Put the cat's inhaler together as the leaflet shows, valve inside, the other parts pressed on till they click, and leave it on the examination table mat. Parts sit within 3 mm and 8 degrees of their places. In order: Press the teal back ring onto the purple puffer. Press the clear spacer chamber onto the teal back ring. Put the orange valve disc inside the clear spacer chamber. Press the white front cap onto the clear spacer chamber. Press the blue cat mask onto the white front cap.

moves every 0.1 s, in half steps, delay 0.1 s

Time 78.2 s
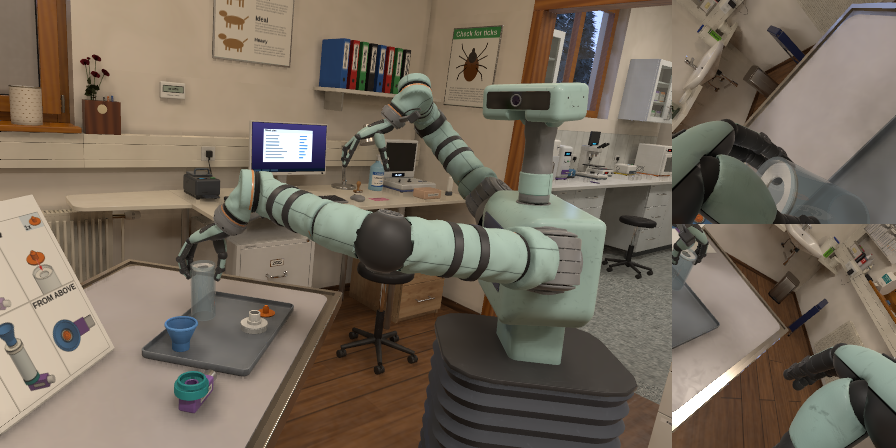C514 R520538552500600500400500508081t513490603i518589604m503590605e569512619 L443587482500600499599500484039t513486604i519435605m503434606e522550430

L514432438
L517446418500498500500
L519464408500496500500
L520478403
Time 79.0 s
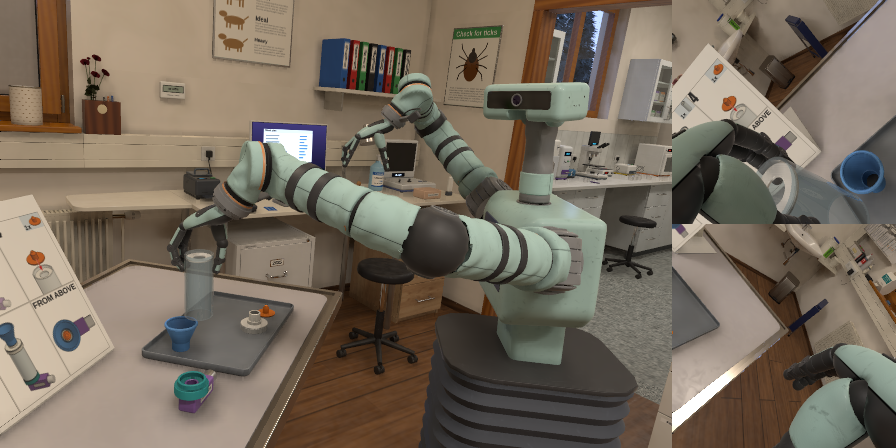C514 R520538552500600500400500508081t513490603i518589604m503590605e569512619 L450573446499600500599501488039t513487604i519435605m503434605e535542408

L519506405
L518508414501496498500
L516508424
L513506444498498499500
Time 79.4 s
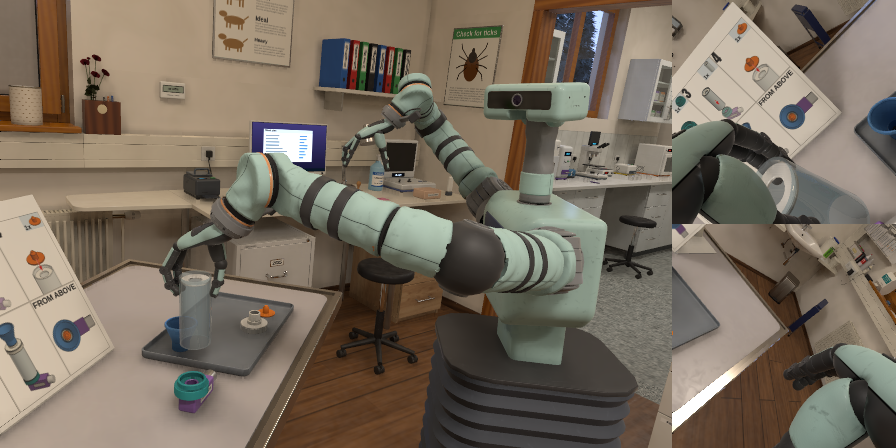C514 R520538552500600500400500508081t513490603i518589604m503590605e569512619 L453574426500600500600500491039t513487604i519435605m503434605e544544398

L510504466
L505500484
hold
L503496502
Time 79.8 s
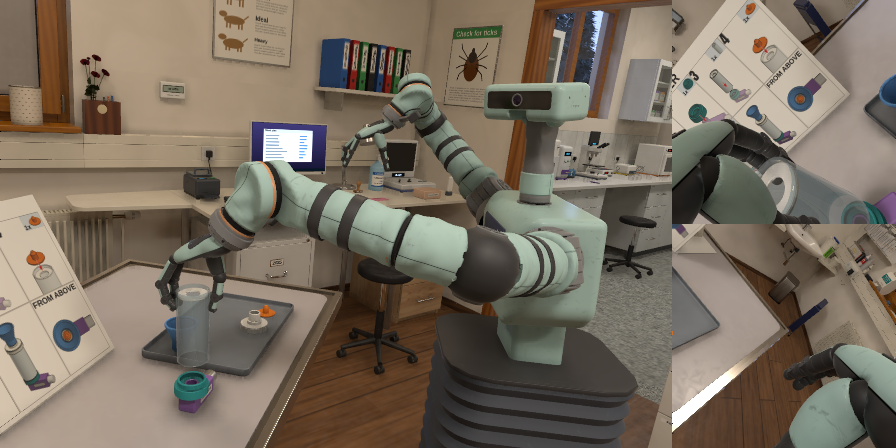C514 R520538552500600500400500508081t513490603i518589604m503590605e569512619 L455576418500600499600500492039t513487604i519435605m503434605e547545395

hold
hold
hold
L502508501
L501520503497500501500
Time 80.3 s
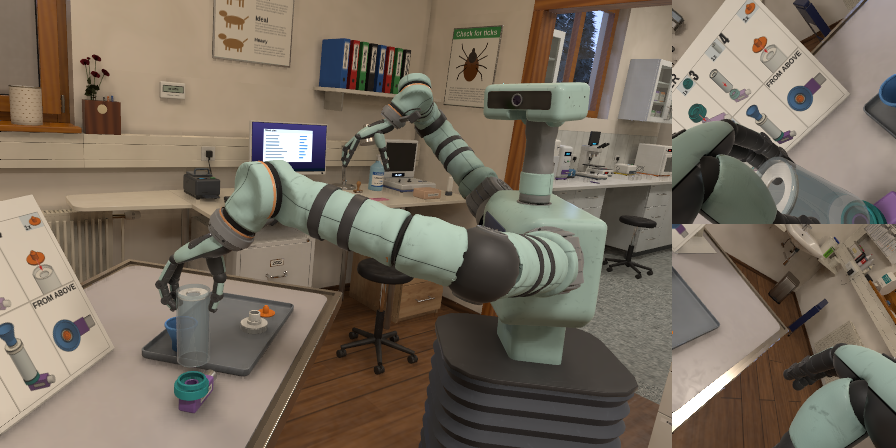C514 R520538552500600500400500508081t513490603i518589604m503590605e569512619 L455576419500600499600500492039t513487604i519435605m503434605e547545395

L501526503
L502526501e500502500
L502522501499500502500e501504498
L503516502
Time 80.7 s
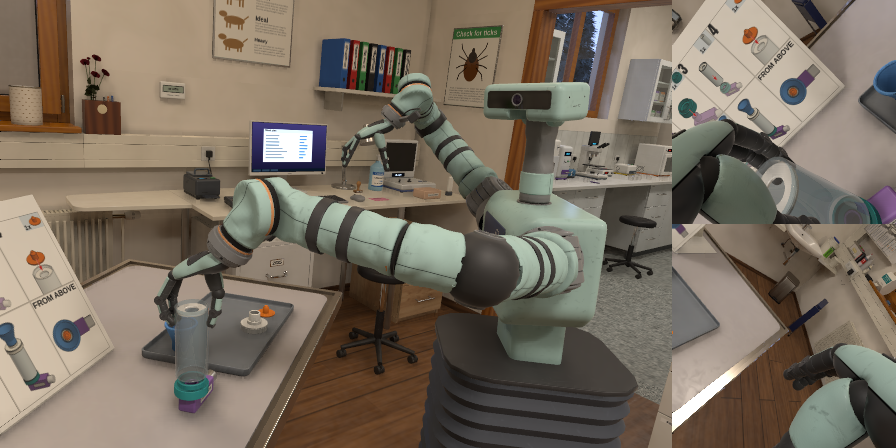C514 R520538552500600500400500508081t513490603i518589604m503590605e569512619 L454582418500600498600500492039t513487604i519435605m503434605e548546394

L503514502
L503510502
L503510502
L502510501
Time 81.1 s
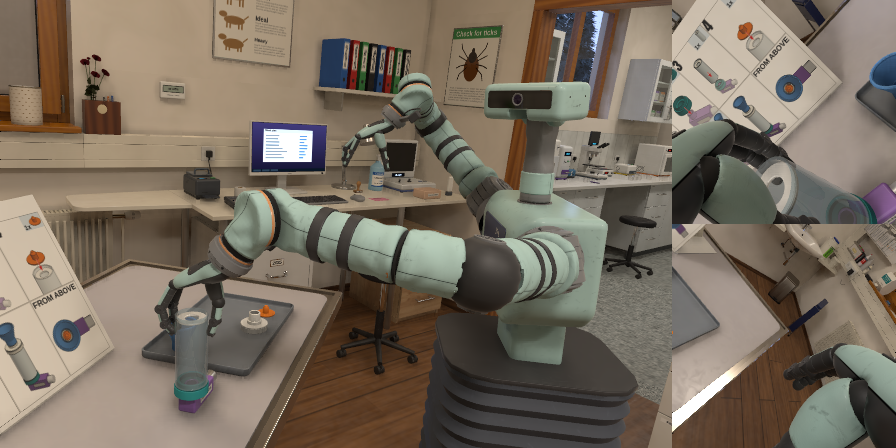C514 R520538552500600500400500508081t513490603i518589604m503590605e569512619 L455586419499600498600501492039t513487604i519435605m503434605e548547394

L502510501
hold
hold
L500500500
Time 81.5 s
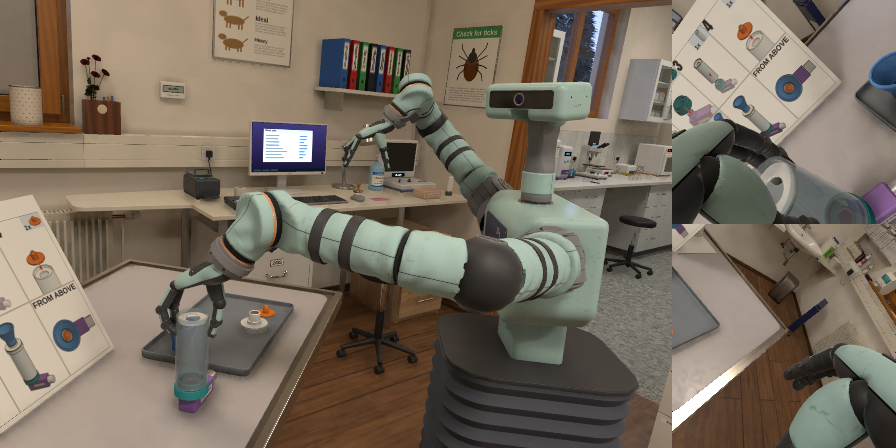C514 R521538552500600500400500508081t513490603i518589604m503590605e569512619 L455586419499600498600501492039t512487604i519435605m503434605e548548394

L500492500
L502488501t503472492i498516496
L504482500
hold
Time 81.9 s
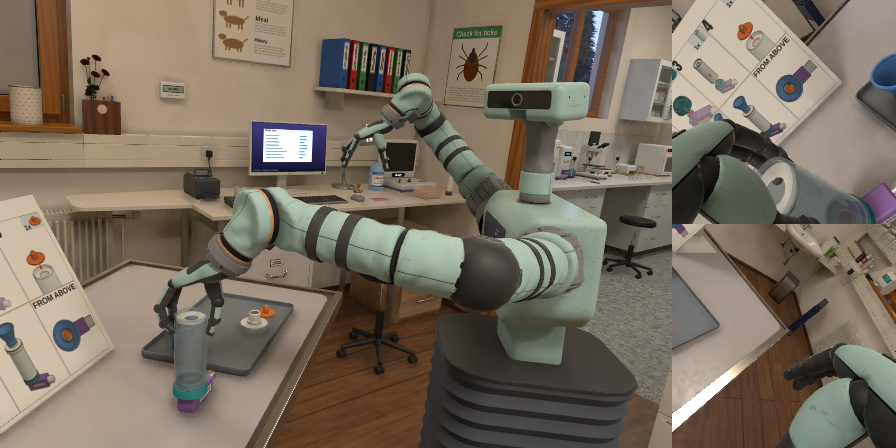C514 R520538552500600500400500508081t513490603i518589604m503590605e569512619 L454585419500600497600500492039t513487604i519435605m503434605e548547394

hold
L503494502
hold
hold
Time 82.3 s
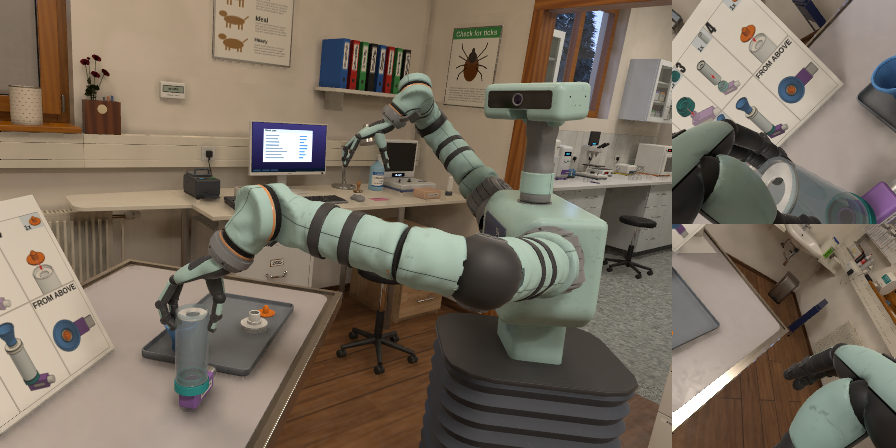C514 R520538552500600500400500508081t513490603i518589604m503590605e569512619 L455584419499600498600500492039t513487604i518435605m503434605e548547394

hold
hold
hold
L503498502
L503502502
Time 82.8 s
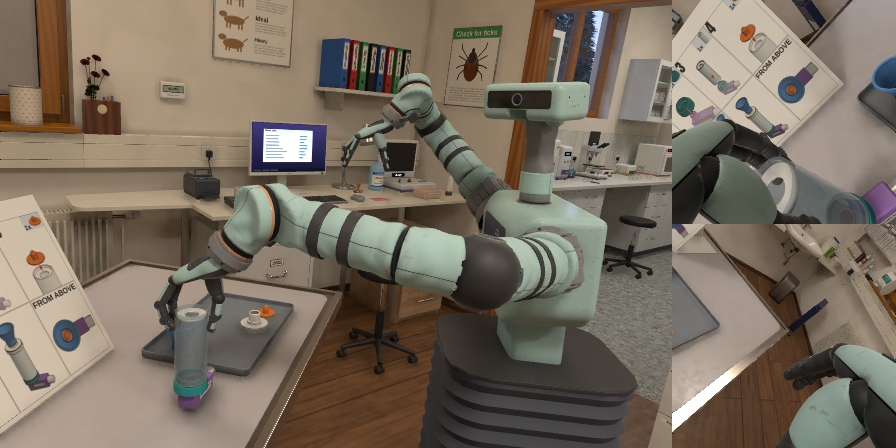C514 R520538552500600500400500508081t513490603i518589604m503590605e569512619 L454584418500600498600500492039t513487604i518435605m503434605e548547394

L502504501
L502504501
hold
hold
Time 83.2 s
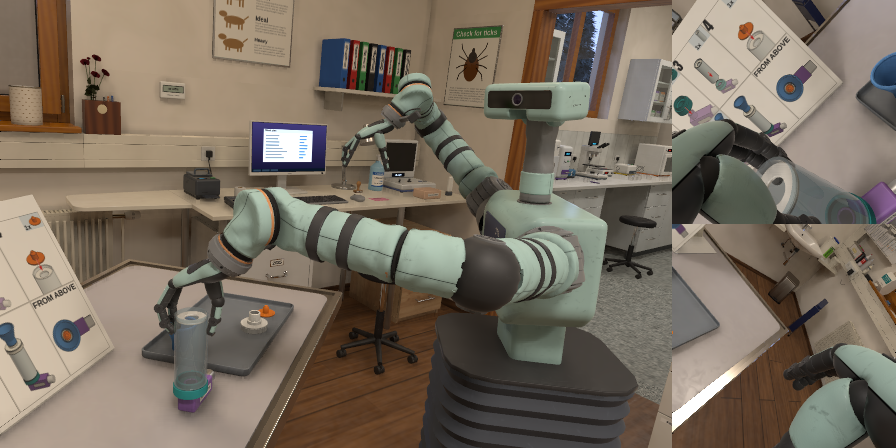C514 R520538552500600500400500508081t513490603i518589604m503590605e569512619 L454585418500600497600500492039t513487604i518435605m503434605e548547394

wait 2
Lt501479496i498513498m501508499
Lt500493499i499504499m500503499
Lt500501500i500499500m500499500
Lt500501500m500499500
Lt500501500i500498500m500498500
Lt500502500i500498500m500498500
Lt500506500i500494500m500494500
Lt500510500i500489500m501490500
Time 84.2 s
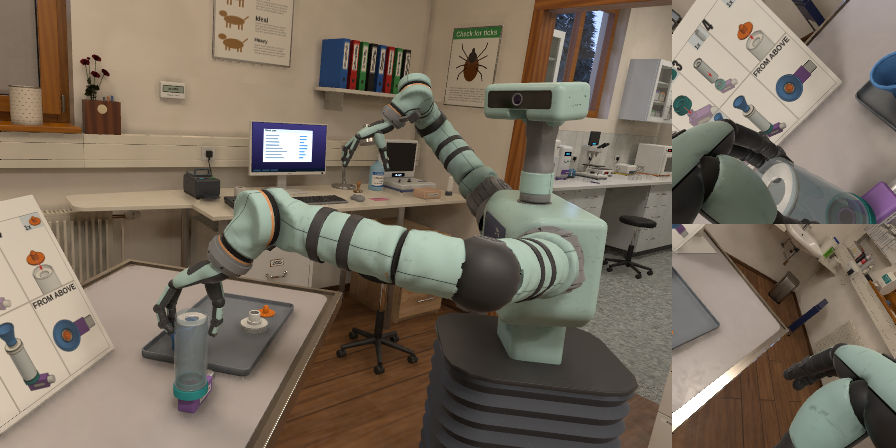C514 R520538552500600500400500508081t513490603i518589604m503590605e569512619 L454585418499600498600500492046t513490605i518432605m503431605e548547394

Li500492500m501492500
Lt500505500m500496500
Lt500501500
L503484502i499500500
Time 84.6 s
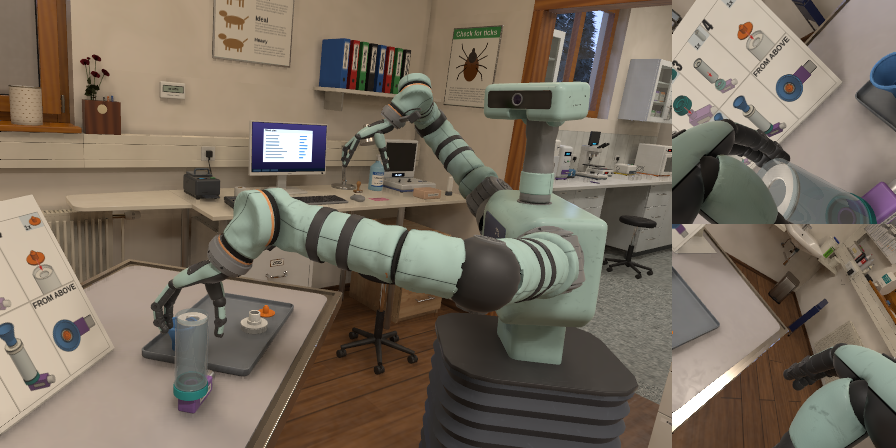C514 R520538552500600500400500508081t513490603i518589604m503590605e569512619 L454585418500600498600500492063t513499605i518423605m503422606e548547394

L503468502
L503454502
L503446509
L510460540
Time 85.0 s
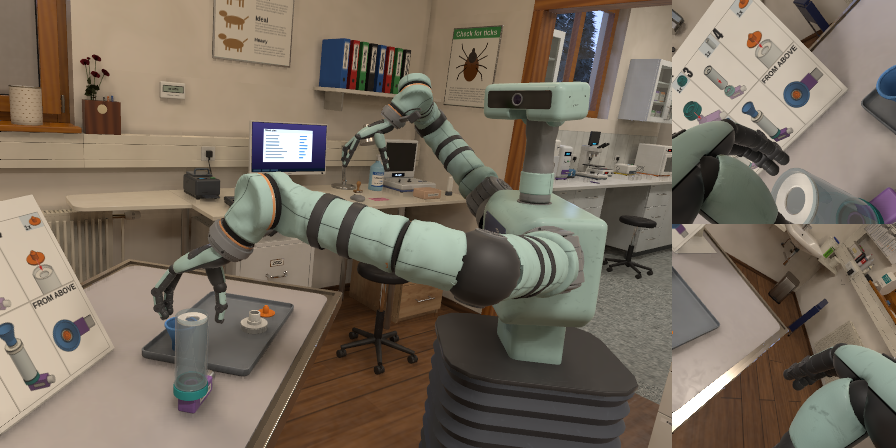C514 R520538552500600500400500508081t513490603i518589604m503590605e569512619 L455578419499600498600500492063t513499605i517423605m503422606e548546394

L518480571500502500500
L521500590
L521514600501504498500
L522522602
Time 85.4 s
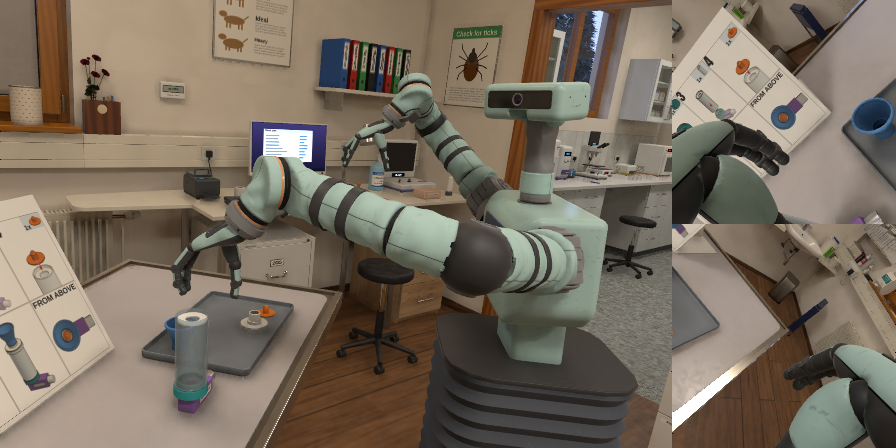C514 R520538552500600500400500508081t513490603i518589604m503590605e569512619 L458576434499600498600500491063t513499605i517423605m503422606e546543397

L523524601e473500528
L523526601502504501500e470500531
L523528601
L524530599503502499500
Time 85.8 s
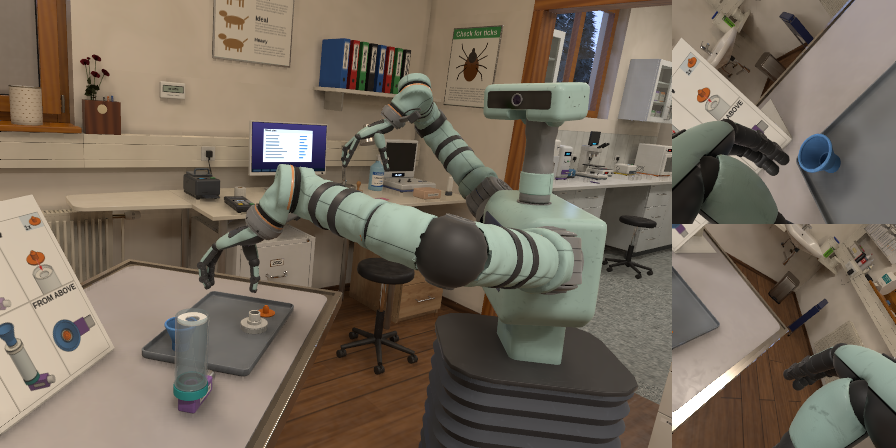C514 R520538552500600500400500508081t513490603i518589604m503590605e569512619 L462582457499600498599500488063t513499605i517423605m503422606e540544402

L522530598503504499500
L521532597
L522534598
L522534598500502500500
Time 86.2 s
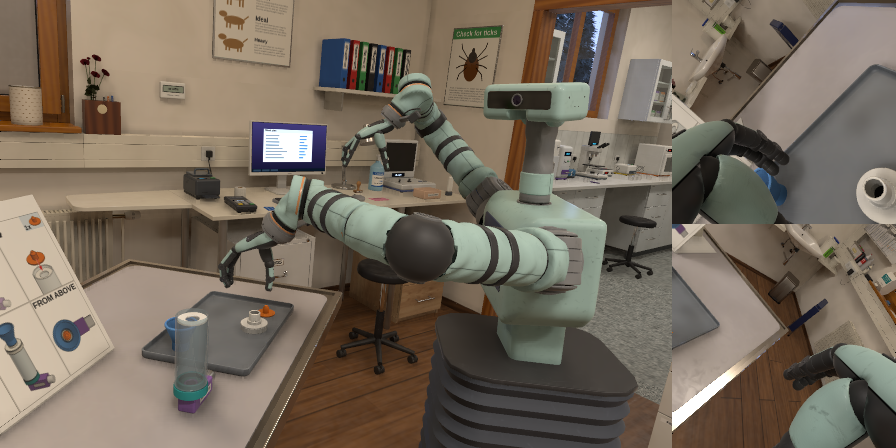C514 R520538552500600500400500508081t513490603i518589604m503590605e569512619 L466590478500600499599500487063t513499605i517423605m503422606e532546411

L522532595500504500500
L520530587502504501500
L519526574
L516518553503502499500
